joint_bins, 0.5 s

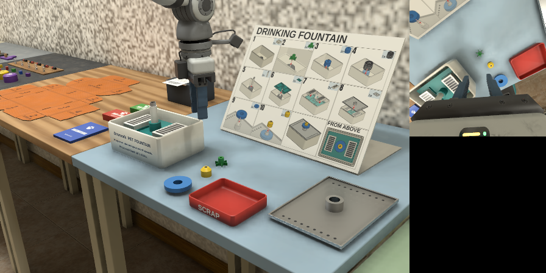R joints -9 38 82 0 61 28, 667 99 135, -1 0 -100, -31 -95 0, 40. Torso joints 497. Camera 150 -690 444, 52 77 -37, 82 -57 -6

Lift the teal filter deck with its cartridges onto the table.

93 126 119 127 138 93 93 128
